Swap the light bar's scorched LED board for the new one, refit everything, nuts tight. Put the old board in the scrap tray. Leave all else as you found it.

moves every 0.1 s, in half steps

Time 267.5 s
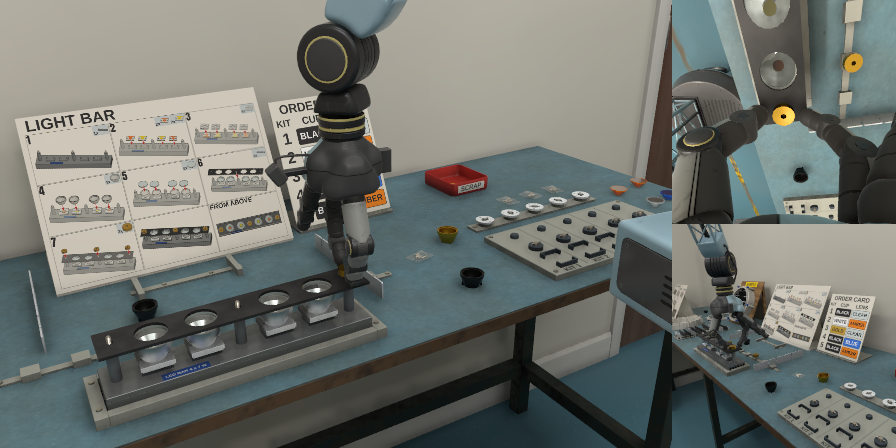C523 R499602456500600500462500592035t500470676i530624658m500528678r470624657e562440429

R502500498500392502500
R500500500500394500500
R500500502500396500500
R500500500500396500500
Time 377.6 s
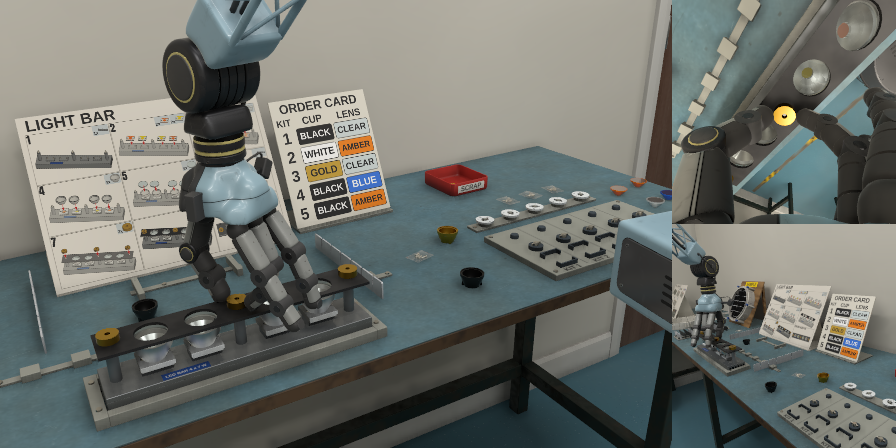C523 R462602438500600500589500454026t500476675i530596676m500525677r470605673e530460379

Rt500485501i500520487m500512501r500512492
R500486500t500487500i500514490m500512500r500516488
R500462500t500489500i500511492m500512500r500510492
R500436502t500488500i500507494m500512500r500507494
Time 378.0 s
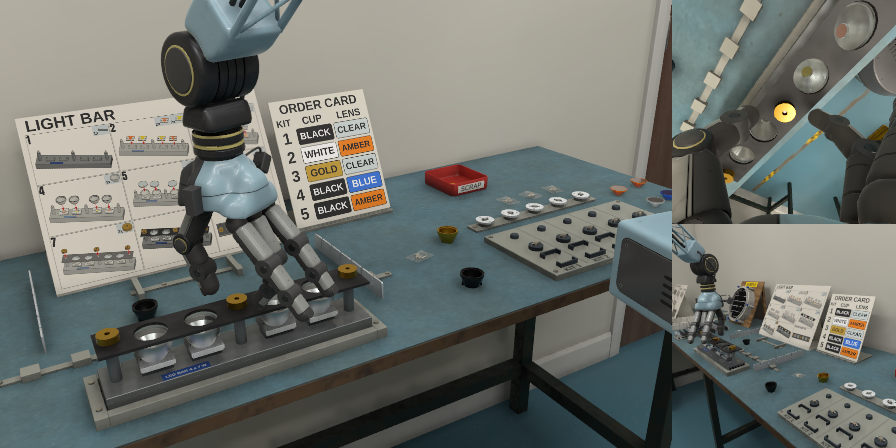C523 R462599438500600500589500454060t500458676i530621660m500541678r470620661e531458379

R499416506t500488500m500512500r500504496
R496410510t500488500i500503497m500512500
R494410513t500491500i500503497m500508500r500504496
R491418515
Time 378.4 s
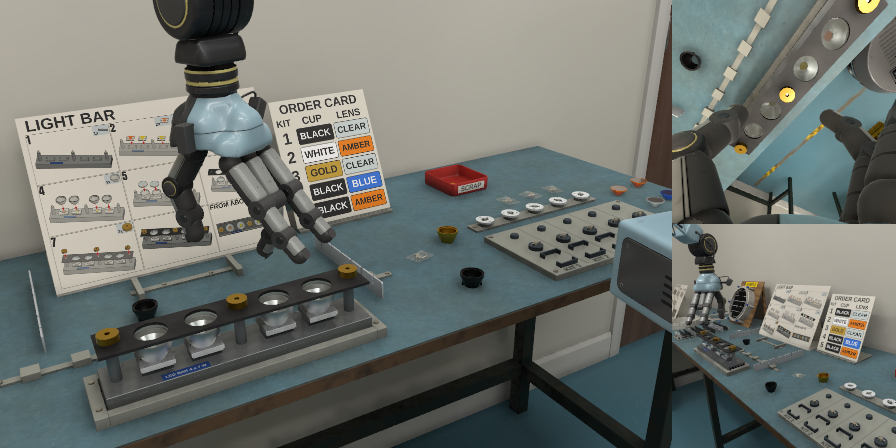C523 R462581440500600500589500454086t500445676i530621660m500554678r470620661e538450378

R492428513r500505496
R494442511i500503497r500505496
R497454508
R497470506i500503497r500501499
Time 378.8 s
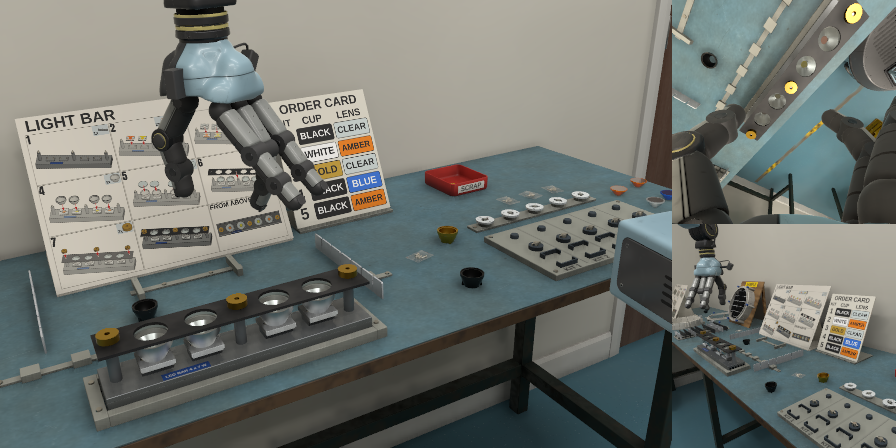C523 R460567442500600500589500454089t500443676i530619662m500555678r470624658e542447379

R499488504i500503497r500501499
Ri500503497
Ri500503497
Ri500503497
hold
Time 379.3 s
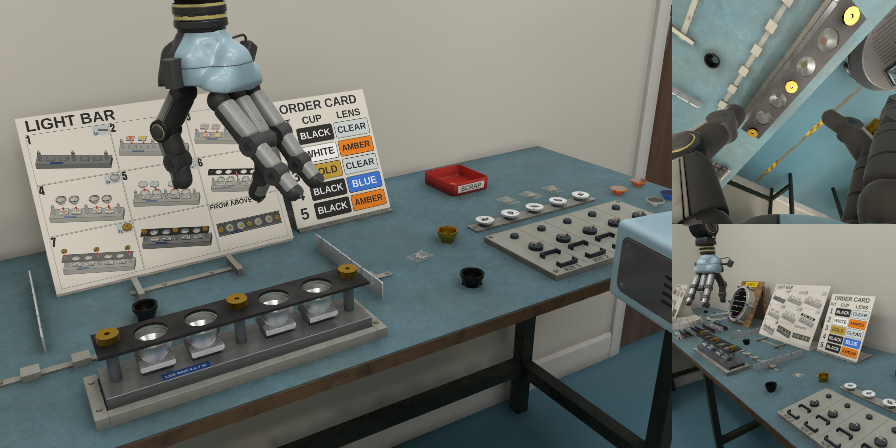C523 R460566443500600500589500454089t500443676i530616665m500555678r470623658e542446379

Ri500505496
Ri500506495
hold
Ri500505496
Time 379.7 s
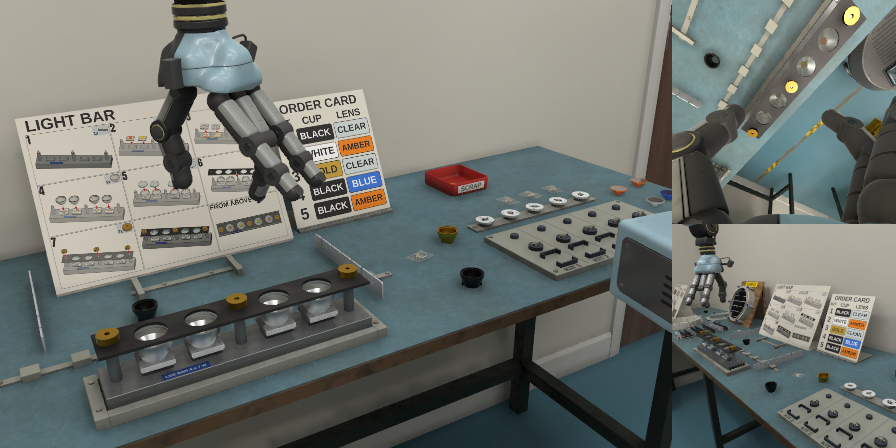C523 R460566443500600500589500454089t500443676i530618663m500555678r470623658e542446379

Ri500505496
R500498500i500505496
Ri500504497
hold
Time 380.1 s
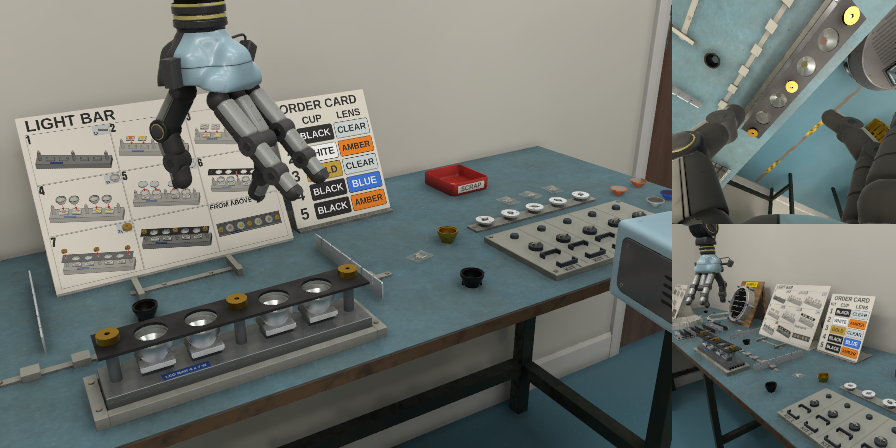C523 R460566443500600500589500454089t500443676i530624658m500555678r470623658e542446379

hold
hold
hold
hold
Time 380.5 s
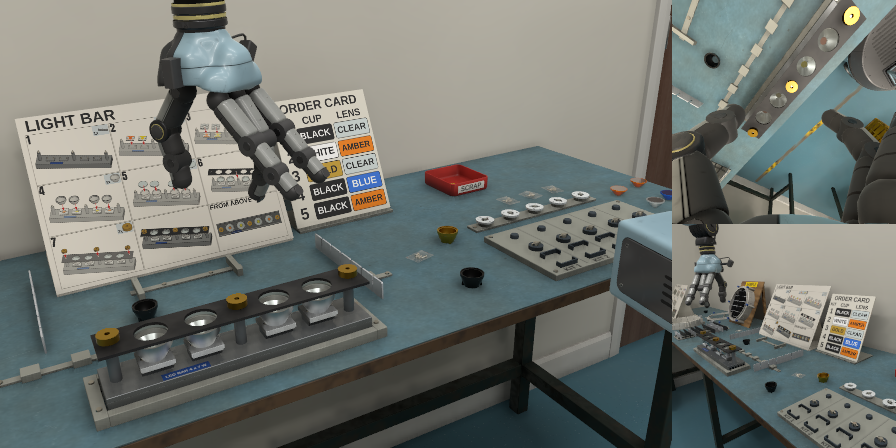C523 R460566443500600500589500454089t500443676i530624658m500555678r470623658e542446379

done
